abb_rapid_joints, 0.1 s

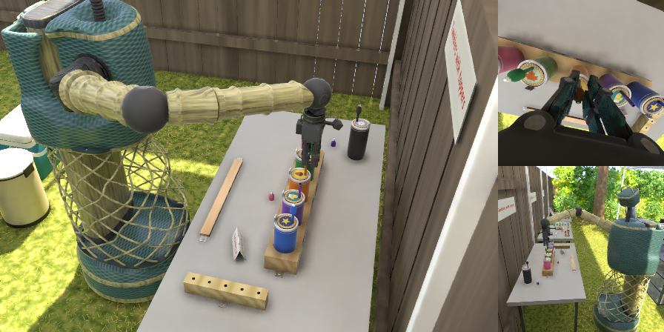R joints 112 33 66 86 109 80 -136, 843 -146 227, 1 0 -100, 7 -100 0, 17. Torso joints 563. Base. Camera 1065 -1313 1147, -27 73 -63, 94 34 -1
MoveAbsJ [112.4,32.8,65.6,86.4,109.3,79.7,-135.9], vmax, fine, tool0;
g_MoveTo 17.2;
Set_torso [562.8];
Set_base [0.0,0.0,0.0];

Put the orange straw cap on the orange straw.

MoveAbsJ [112.0,32.8,65.5,86.5,109.1,79.3,-135.9], vmax, fine, tool0;
g_MoveTo 9.6;
